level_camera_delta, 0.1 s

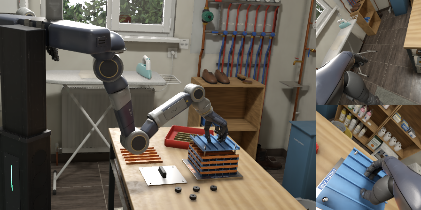R 272 608 1634, 0 100 1, 97 0 26, 29, tips 15 26 124, 24 70 125, 7 70 125, -10 43 56, -22 42 51. L -500 382 1975, 0 100 0, -54 0 -84, 96, tips 15 12 123, 21 -106 124, 4 -106 125, -13 -107 122, -28 -104 102. Base. Camera 746, 2 28 96, 100 -6 0

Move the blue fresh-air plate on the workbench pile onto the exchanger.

R500501499500500500485t502516496i499492498m500491497r500500500l500500500 L500500500500500500500 B500500500
